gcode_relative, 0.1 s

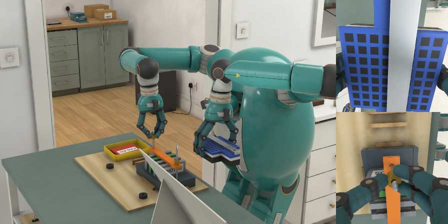R 414 -37 155, -6 0 -100, -100 1 6, 6, tips 0 -13 145, 12 9 146, -12 12 146. L 370 269 202, 6 -1 -100, -100 2 -6, 95, tips 0 58 146, 12 -54 147, -12 -54 147. Base. Camera 1219 1401 797, -49 -81 -32, -86 52 0

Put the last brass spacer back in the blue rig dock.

T1 G91 G1 X0.0 Y0.3 Z-9.1 A0.0 B0.0 C0.0 S0.0
T2 G91 G1 X0.0 Y0.0 Z0.0 A0.0 B0.0 C0.0 S80.5
